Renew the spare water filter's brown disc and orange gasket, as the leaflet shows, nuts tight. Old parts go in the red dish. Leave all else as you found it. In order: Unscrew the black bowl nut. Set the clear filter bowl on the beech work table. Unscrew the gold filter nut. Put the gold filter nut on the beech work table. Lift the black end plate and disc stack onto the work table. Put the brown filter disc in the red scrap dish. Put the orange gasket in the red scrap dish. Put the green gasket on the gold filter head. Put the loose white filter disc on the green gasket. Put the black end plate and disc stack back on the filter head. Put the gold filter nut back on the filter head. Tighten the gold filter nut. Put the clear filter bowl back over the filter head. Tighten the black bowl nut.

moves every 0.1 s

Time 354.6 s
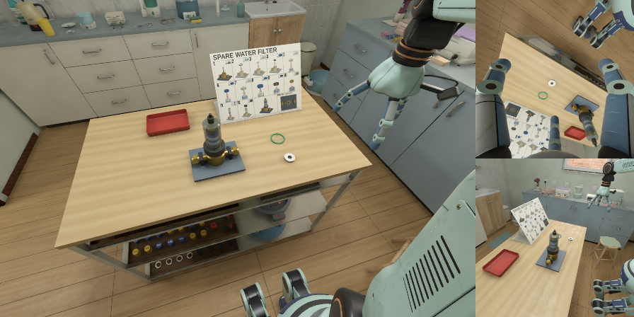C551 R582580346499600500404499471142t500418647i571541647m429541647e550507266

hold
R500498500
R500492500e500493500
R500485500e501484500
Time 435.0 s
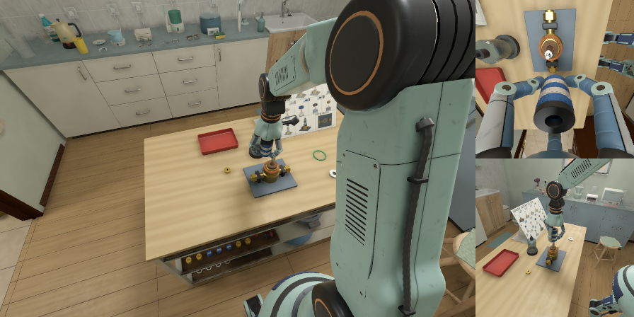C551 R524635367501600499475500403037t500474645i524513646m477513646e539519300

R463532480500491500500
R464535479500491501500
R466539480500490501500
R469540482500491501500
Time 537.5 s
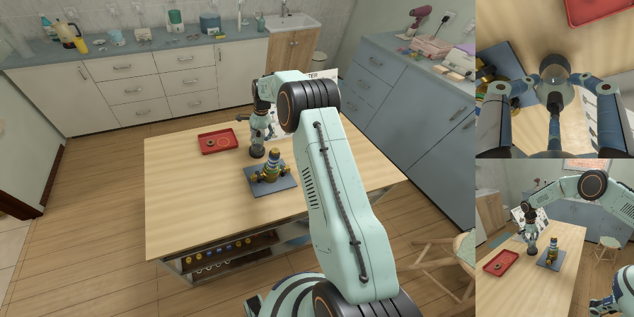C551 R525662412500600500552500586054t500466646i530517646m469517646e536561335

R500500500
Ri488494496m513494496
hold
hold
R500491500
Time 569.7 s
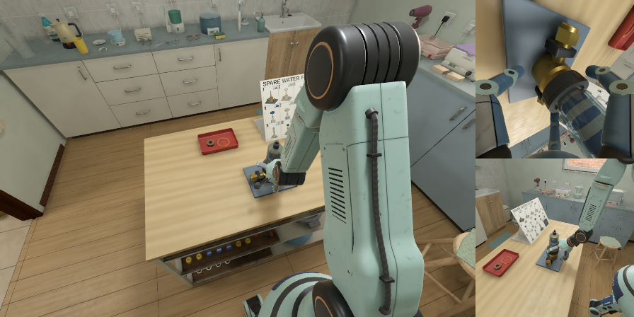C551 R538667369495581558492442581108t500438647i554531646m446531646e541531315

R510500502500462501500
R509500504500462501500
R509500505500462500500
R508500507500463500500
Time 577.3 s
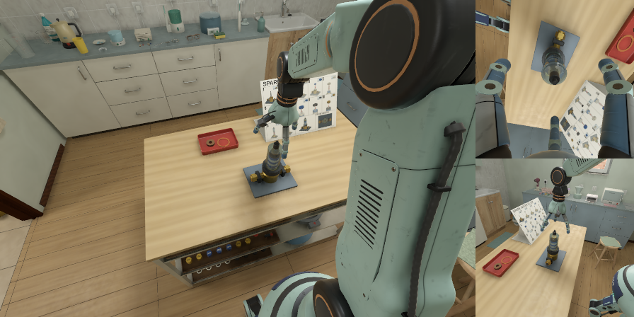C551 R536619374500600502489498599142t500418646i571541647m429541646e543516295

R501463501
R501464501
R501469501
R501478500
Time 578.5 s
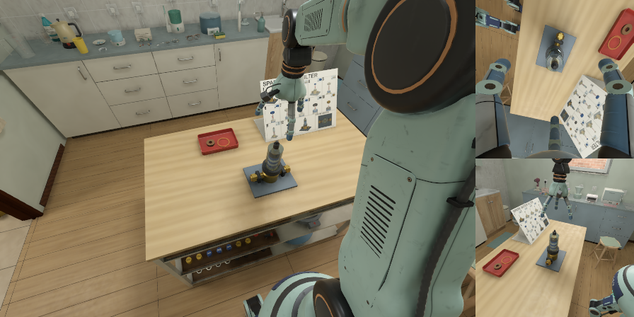C551 R537601374500600500489500599142t500418646i571541647m429541646e544514291

hold
hold
hold
hold
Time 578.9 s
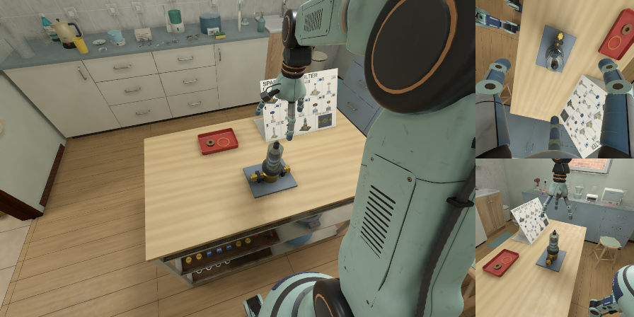C551 R537601374500600500489500599142t500418646i571541647m429541646e544514291

done
